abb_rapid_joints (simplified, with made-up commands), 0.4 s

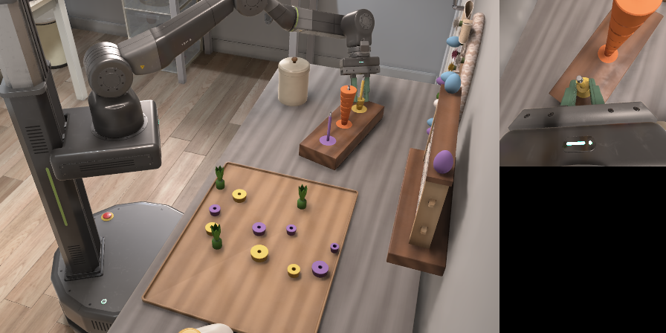R joints -11 76 32 -34 85 -66, 788 -40 83, -6 -57 -82, -99 11 0, 23. Torso joints 412. Base. Camera 229 -1293 934, 13 76 -64, 98 -18 -1
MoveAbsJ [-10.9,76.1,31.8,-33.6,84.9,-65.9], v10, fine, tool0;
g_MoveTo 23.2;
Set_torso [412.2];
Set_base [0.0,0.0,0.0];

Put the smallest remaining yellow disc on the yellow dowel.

MoveAbsJ [-11.0,76.2,31.8,-33.6,84.8,-66.0], v10, fine, tool0;
g_MoveTo 45.2;
Set_base [-0.1,0.1,0.0];
